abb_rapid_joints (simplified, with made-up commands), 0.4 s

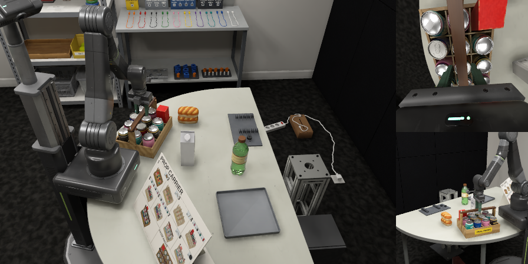R joints -94 30 113 -1 37 9, 104 355 174, 1 0 -100, 100 -9 1, 41. Torso joints 478. Base. Camera 649 -879 1184, -15 74 -65, 98 22 2
MoveAbsJ [-93.6,30.2,112.8,-0.6,36.9,9.0], v10, fine, tool0;
g_MoveTo 40.5;
Set_torso [477.8];
Set_base [0.0,0.0,0.0];

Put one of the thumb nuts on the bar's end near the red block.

MoveAbsJ [-92.2,27.1,111.2,-0.5,41.6,7.5], v80, fine, tool0;
Set_base [0.0,-0.1,0.0];
